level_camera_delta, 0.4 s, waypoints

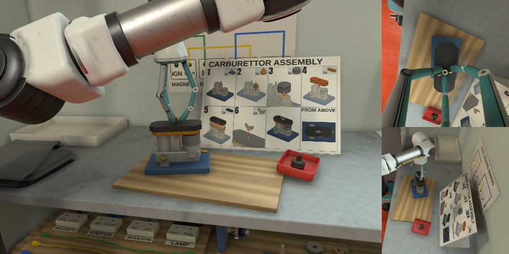R -54 219 772, 0 100 0, 49 0 87, 19, tips 0 -14 200, 16 10 200, -13 8 200. Base. Camera 370, -2 31 95, 100 6 0

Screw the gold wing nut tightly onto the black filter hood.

R500500499500471500481t500510497i488492496m512494496 B500500500
